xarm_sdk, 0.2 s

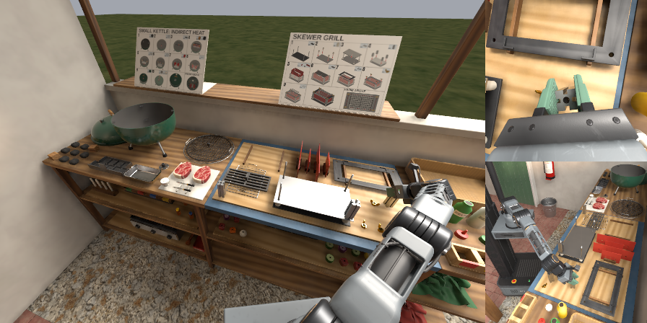R 521 -550 85, 64 -5 -76, -9 -100 0, 28. Base. Camera 25 158 718, 77 -7 -63, -9 -100 0
arm.set_servo_cartesian([521.2, -550.3, 85.2, -180.0, -40.2, -4.9])
arm.set_gripper_position(252)
base.move(0.0, 0.0, 0.0)

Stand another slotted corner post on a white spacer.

arm.set_servo_cartesian([524.1, -541.5, 112.1, -180.0, -40.2, -5.9])
arm.set_gripper_position(0)
